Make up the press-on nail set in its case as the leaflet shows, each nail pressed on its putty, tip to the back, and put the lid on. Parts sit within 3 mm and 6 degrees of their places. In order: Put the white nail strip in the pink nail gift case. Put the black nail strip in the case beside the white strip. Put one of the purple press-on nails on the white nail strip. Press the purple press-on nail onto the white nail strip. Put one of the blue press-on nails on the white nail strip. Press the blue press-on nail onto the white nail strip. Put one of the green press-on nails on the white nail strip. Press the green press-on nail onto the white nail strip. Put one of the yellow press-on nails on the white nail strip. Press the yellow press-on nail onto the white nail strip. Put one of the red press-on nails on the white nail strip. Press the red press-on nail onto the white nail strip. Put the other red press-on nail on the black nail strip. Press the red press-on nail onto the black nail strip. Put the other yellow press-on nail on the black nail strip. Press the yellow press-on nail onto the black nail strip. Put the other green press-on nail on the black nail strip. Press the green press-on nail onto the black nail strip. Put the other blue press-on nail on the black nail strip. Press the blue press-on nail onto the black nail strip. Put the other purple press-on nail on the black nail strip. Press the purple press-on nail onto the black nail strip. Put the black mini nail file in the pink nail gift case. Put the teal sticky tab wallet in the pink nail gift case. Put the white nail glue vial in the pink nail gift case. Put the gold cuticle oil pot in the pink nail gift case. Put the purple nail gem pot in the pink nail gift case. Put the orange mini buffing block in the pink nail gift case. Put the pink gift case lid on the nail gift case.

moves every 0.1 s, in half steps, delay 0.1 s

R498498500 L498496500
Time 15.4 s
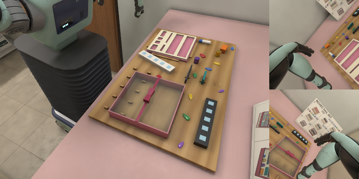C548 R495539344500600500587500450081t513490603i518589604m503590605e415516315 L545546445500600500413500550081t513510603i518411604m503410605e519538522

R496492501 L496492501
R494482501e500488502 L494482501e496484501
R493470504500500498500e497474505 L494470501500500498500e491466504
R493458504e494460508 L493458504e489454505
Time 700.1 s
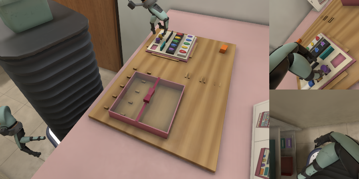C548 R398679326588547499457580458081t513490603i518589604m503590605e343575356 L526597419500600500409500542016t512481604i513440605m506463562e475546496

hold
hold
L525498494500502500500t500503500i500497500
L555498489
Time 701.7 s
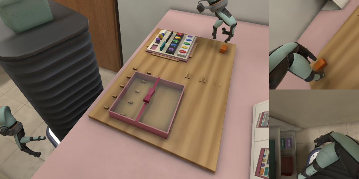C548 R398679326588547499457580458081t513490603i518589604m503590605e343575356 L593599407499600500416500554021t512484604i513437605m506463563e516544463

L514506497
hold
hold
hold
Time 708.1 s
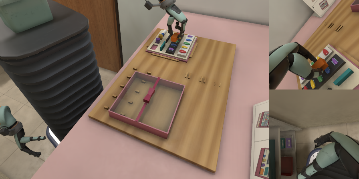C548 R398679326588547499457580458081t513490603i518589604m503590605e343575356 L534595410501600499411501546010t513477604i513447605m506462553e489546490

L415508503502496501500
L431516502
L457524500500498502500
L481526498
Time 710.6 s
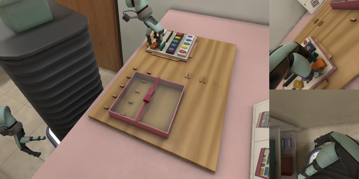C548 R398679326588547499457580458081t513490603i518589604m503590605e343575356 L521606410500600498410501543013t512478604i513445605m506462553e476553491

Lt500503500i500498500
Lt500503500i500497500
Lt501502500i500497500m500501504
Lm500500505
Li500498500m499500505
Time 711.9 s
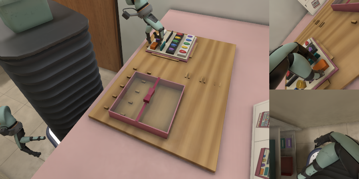C548 R398679326588547499457580458081t513490603i518589604m503590605e343575356 L521602410500600497410501543017t512481604i513440605m505463562e477552491

L500474500
L500478498
L500484498
hold
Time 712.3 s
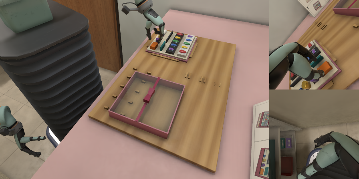C548 R398679326588547499457580458081t513490603i518589604m503590605e343575356 L521598410500600498410501543017t512481604i513440605m505463562e478551492

hold
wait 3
L503498497
hold
hold
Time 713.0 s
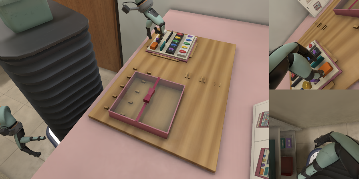C548 R398679326588547499457580458081t513490603i518589604m503590605e343575356 L522598410500600498410501543017t512481604i513440605m505463562e478551492

hold
Lt500501500i500499500
Lt500505501i500493501m500499505
Lt500515502i501486502m499492525
Lt500524500i503478500m497469540
Lt501523498i502480498m498450535
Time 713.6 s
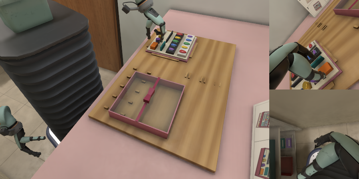C548 R398679326588547499457580458081t513490603i518589604m503590605e343575356 L522598410500600498410501543053t512500606i514421607m504447597e478551492

Li502486497m499455517
Lt500507498i503493498m500478502
Lt500503499m501491499
hold
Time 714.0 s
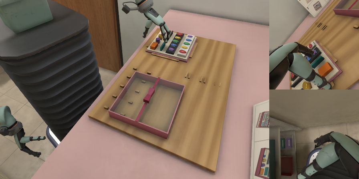C548 R398679326588547499457580458081t513490603i518589604m503590605e343575356 L522598410500600498410501543081t513510604i517411604m503414605e478551492

hold
hold
L497490480t500492501i500504501m500505500
L494484458t500486501i500510501m500511500
L492486432500498500500t500485501i500512501m500512500
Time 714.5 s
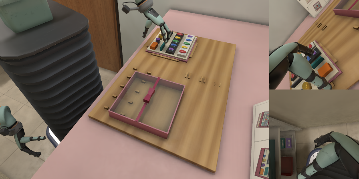C548 R398679326588547499457580458081t513490603i518589604m503590605e343575356 L521597407500600498410501543079t513506604i518414605m504414605e480554488

L491490410t500488500i500509499m500512500
L491492397502498500500t500488500i500509499m500512500
L488492394t500488500i500511500m500512500e527566385
L487492392t500494500i500512500m500511500e522554382
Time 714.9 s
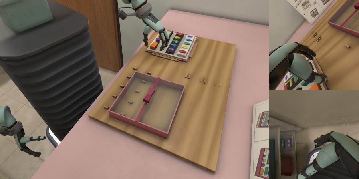C548 R398679326588547499457580458081t513490603i518589604m503590605e343575356 L519596387500600498409501542048t513490605i517428605m504430605e485570466

L487492392500498500500t500496500i500505500m500505500e513544380
L488492394t500497500i500505500m500504500
L488492394500500500500i500502500m500501500
L488494394500500500500t500499500m500502500
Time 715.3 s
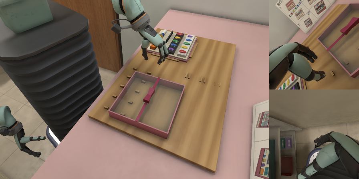C548 R398679326588547499457580458081t513490603i518589604m503590605e342575356 L517595364500600499409500541034t513484605i517437605m504438605e487577440

L488494396500498500500t500498500i500502500e504500394
L489494406t500499500i500501500e507492408
L492494420500500500500e507488424
L493494442e515484447
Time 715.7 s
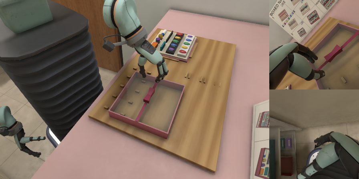C548 R398679326588547499457580458081t513490603i518589604m503590605e342575356 L514594342500600500408500540031t513482605i517439605m504439605e488576419

L495496462e523482468
L500498482e517488486
Le507496496
hold
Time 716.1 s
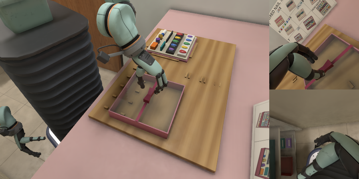C548 R398679326588547499457580458081t513490603i518589604m503590605e342575356 L513593334500600500408500540031t513482605i517439605m504439605e491574414

hold
L499496502500498500500
hold
L500504502
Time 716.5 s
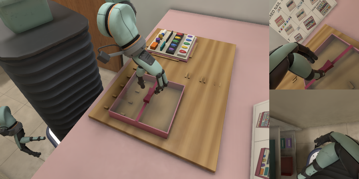C548 R398679326588547499457580458081t513490603i518589604m503590605e342575356 L513593334500600500408500540031t513482605i517439605m504439605e490574414

L500514502
L499520502
L499520502
L499518502
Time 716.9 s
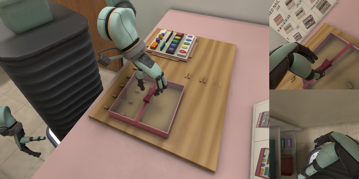C548 R398679326588547499457580458081t513490603i518589604m503590605e342575356 L513598335500600500408500540031t513482605i517439605m504439605e491574416

L500514502
L500510500
L500506500
L500502502498500500500
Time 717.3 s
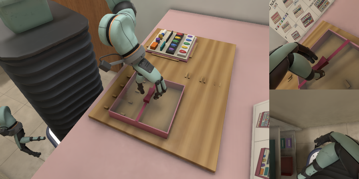C548 R398679326588547499457580458081t513490603i518589604m503590605e342575356 L513601335500600500408500539031t513482605i517439605m504439605e491574417

L500500502
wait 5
L499496502
hold
hold
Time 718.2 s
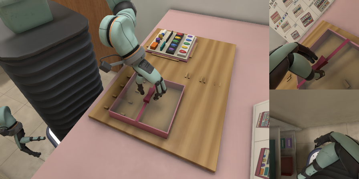C548 R398679326588547499457580458081t513490603i518589604m503590605e342575356 L513601335500600500408500539031t513482605i517439605m504439605e491575417

hold
Lt500495500i500505500m500505500
hold
Lt500495500i500505500m500505500
Lt500495500i500505500m500505500
Lt500495500i500505500m500505500
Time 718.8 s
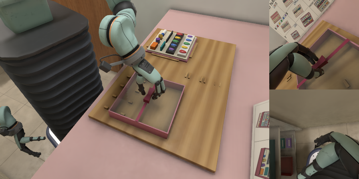C548 R398679326588547499457580458081t513490603i518589604m503590605e342575356 L513601335500600500408500539020t513477605i517444605m504444605e491575417

Lt500495500i500505500m500505500
Lt499495500i500506500m500505500
Lt499495500i500506500m500505500
Lt500500499m499500500
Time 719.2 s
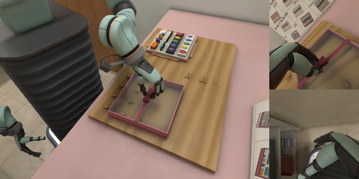C548 R398679326588547499457580458081t513490603i518589604m503590605e342575356 L513601335500600500408500539010t513473605i517450606m504450606e491575417

Lt501492497i500505498m500502498
Lt502484494i500508496m500505497
Lt502478492i499511495m500507497
Lt502480492i499511495
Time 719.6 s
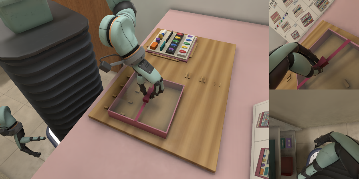C548 R398679326588547499457580458081t513490603i518589604m503590605e342575356 L513601335500600500408500539008t513471604i518451605m503450605e491575417

hold
Lt502481493i500512495
hold
hold
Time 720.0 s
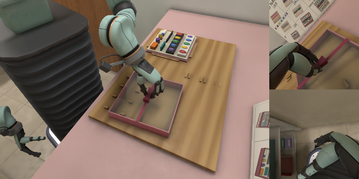C548 R398679326588547499457580458081t513490603i518589604m503590605e342575356 L513601335500600500408500539008t513471604i518451605m503450605e491575417

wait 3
L500494502
L500490502
L498486500e503496497
L498482500
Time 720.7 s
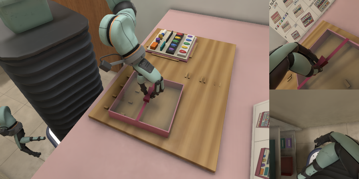C548 R398679326588547499457580458081t513490603i518589604m503590605e342575356 L513600335500600500408500539008t513471604i518451605m503450605e491574417

L500476502
L500474502
L500474502
L500478500
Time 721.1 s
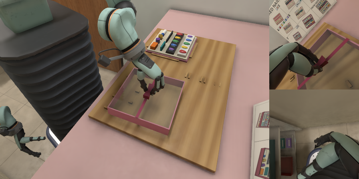C548 R398679326588547499457580458081t513490603i518589604m503590605e342575356 L513595335500600500408500540008t513471604i518451605m503450605e491574416

L500486500
hold
hold
hold
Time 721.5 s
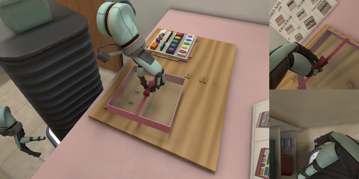C548 R398679326588547499457580458081t513490603i518589604m503590605e342575356 L513593335500600500408500539008t513471604i518451605m503450605e490574415

L503486512
L508474527
L515478548t501482493e506504536
L522486567
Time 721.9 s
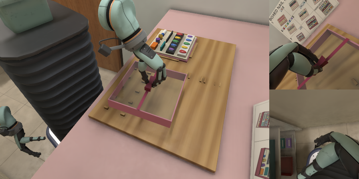C548 R398679326588547499457580458081t513490603i518589604m503590605e342575356 L515590340500600499408500540008t513471604i518451605m503450605e491575419

L528492576502502500500
L529496582
L530498583e513494583
L529498582500502500500
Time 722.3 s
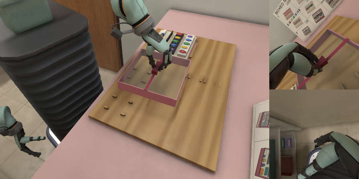C548 R398679326588547499457580458081t513490603i518589604m503590605e342575356 L521589358500600500409500541008t513471604i518451605m503450605e493575436

L529498582
L527498582
L527498582502500500500
L529496582e504466587
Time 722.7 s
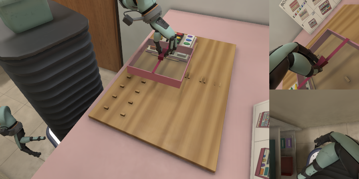C548 R398679326588547499457580458081t513490603i518589604m503590605e342575356 L527589376500600500409500542008t513471604i518451605m503450605e494571455

L529496580502502500500
L529498580
L529498582
L529498582
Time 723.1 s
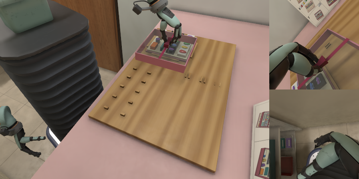C548 R398679326588547499457580458081t513490603i518589604m503590605e342575356 L535589396500600500410500543008t513471604i518451605m503450605e492561474

L527498582502502500500
L527498580
L525498572
L522502561500500498500
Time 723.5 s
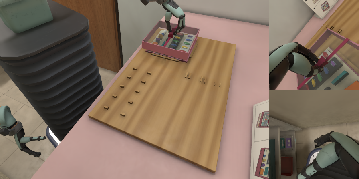C548 R398679326588547499457580458081t513490603i518589604m503590605e342575356 L541589413501600501410500544008t513471604i518451605m503450605e487550488

L516506542
L510508526
L505506511502500500500
hold
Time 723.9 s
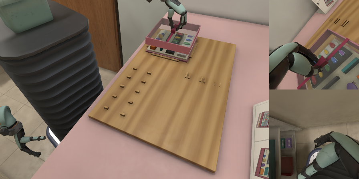C548 R398679326588547499457580458081t513490603i518589604m503590605e342575356 L543591418501600501410501544008t513471604i518451605m503450605e484547492

hold
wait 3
L499498496
hold
hold
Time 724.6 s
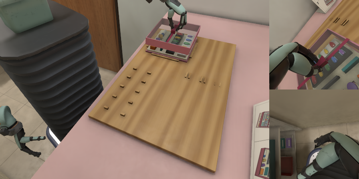C548 R398679326588547499457580458081t513490603i518589604m503590605e342575356 L543592418501600501410501544008t513471604i518451605m503450605e484548492

hold
L500508498t500482493m501507497
L500518498
L500520498
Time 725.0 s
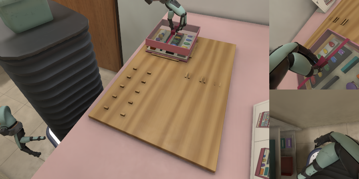C548 R398679326588547499457580458081t513490603i518589604m503590605e342575356 L543594418501600501410501544008t513471604i518451605m504450605e483549491

L500516498
hold
L500500498
hold
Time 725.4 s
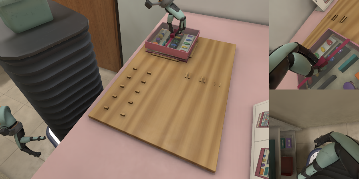C548 R398679326588547499457580458081t513490603i518589604m503590605e342575356 L543597418501600501410501544008t512471604i518451605m504450605e483550491

hold
L500496498500496498500
L500498498500494498500
L500498498500496498500
L500498500500496498500
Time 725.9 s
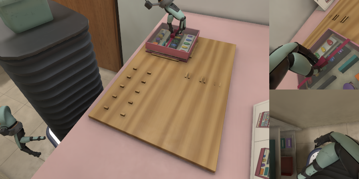C548 R398679326588547499457580458081t513490603i518589604m503590605e342575356 L543597417502600501409502541008t512471604i518451605m504450605e482551490

hold
L498496499
hold
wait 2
L501498498502500501500
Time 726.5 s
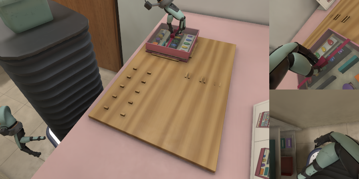C548 R398679326588547499457580458081t513490603i518589604m503590605e342575356 L543597418503600500408502540008t512471604i518451605m504450605e481552490

L501500498504502501500
L500502498
L500504500
L500506500
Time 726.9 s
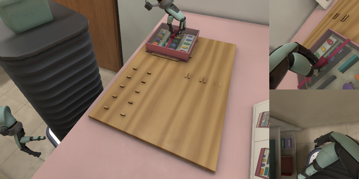C548 R398679326588547499457580458081t513490603i518589604m503590605e342575356 L543598418502600502409501541008t512471604i518451605m504450605e482552489

L498506499
L498506499
L500506498t502482493
L500504498
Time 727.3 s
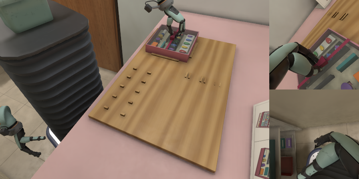C548 R398679326588547499457580458081t513490603i518589604m503590605e342575356 L543599418502600502409501541008t512471604i518451605m504450605e481553489

L500506498
hold
hold
L502498500
hold
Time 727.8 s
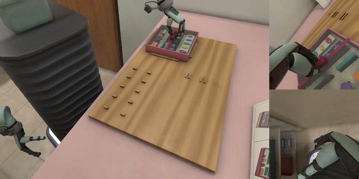C548 R398679326588547499457580458081t513490603i518589604m503590605e342575356 L543599418503600502409502541008t513471604i518451605m504450605e481553489

hold
L500500498
hold
hold
L500498498
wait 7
Lt502487496i499509497m500505498
Lt500496499i500503499m500502499
Lt500501500i500499500m500499500
Lt500501500i500499500m500499500
Lt500502500i500498500m500498500
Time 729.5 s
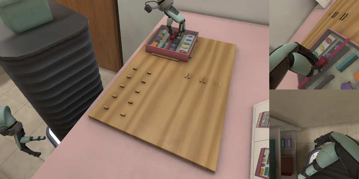C548 R398679326588547499457580458081t513490603i518589604m503590605e342575356 L543599418502600502409501541011t512473605i517449605m504449605e481553489

Lt500502500i500498500m500497500
Lt500506500i500493500m500494500
Lt500511500i500489500m500489500
Li500490500
hold
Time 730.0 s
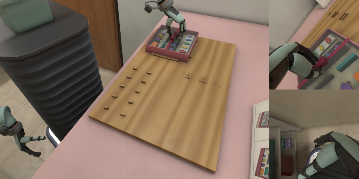C548 R398679326588547499457580458081t513490603i518589604m503590605e342575356 L543599418502600502409501541028t512481605i517441605m504440605e481553489

Li500497500
hold
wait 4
L500496498
L500492498
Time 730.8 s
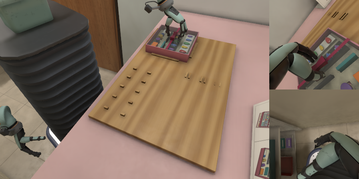C548 R398679326588547499457580458081t513490603i518589604m503590605e342575356 L543599417502600502409501541036t512485605i518437605m504437605e481553489

L500488500498498500500
L500482500
L500476498
L500472498
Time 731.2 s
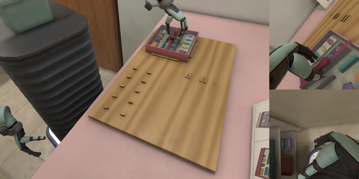C548 R398679326588547499457580458081t513490603i518589604m503590605e342575356 L543595418502600501408501540036t512485605i518436605m504437605e482552490

L500472498
L500472498
L500476498
L500486498
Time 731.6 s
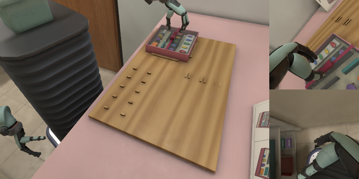C548 R398679326588547499457580458081t513490603i518589604m503590605e342575356 L543590418502600501409501540036t512485605i518436605m504437605e484549491

hold
hold
L488484494t500503500i500497500m500497500
L475470489t500508500i500492500m500492500
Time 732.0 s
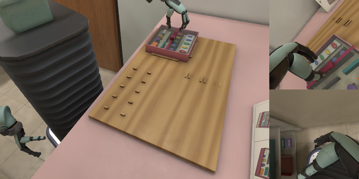C548 R398679326588547499457580458081t513490603i518589604m503590605e342575356 L542589417502600501408501540037t512485605i518436605m504436605e484549491

L461458484499502502500t500512500i500489500m500488500
L452454480i500491500m500491500
L462464486
L477478491
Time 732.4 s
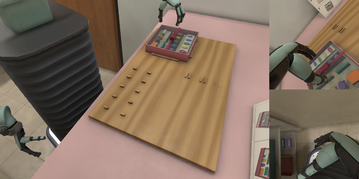C548 R398679326588547499457580458081t513490603i518589604m503590605e342575356 L533580414501600500409501541059t512497605i518425605m504425605e484547492

L486484493
L486486493
L491482490498500499500e539436516
L491482490e592324524
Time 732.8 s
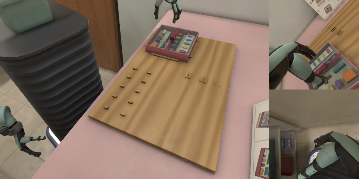C548 R398679326588547499457580458081t513490603i518589604m503590605e342575356 L531578413502600500409502541060t512497605i518425605m504425605e488541494

L498482509501496498500e607250502
L509476521503492495500e589230449
L488486494500502502500e585246370
L464504467498510511500e561360383
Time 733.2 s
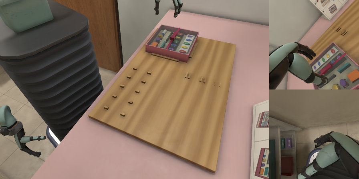C548 R398679326588547499457580458081t513490603i518589604m503590605e342575356 L530575415504600500408503539060t512497605i518425605m504425605e509486482

L469502472e519482469
L490492494e493520522
Le491512523
L501496506
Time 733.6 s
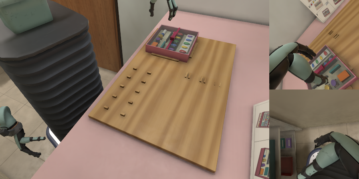C548 R398679326588547499457580458081t513490603i518589604m503590605e342575356 L526575411500600500409500542060t512497605i518425605m504425605e510485479

hold
hold
hold
hold
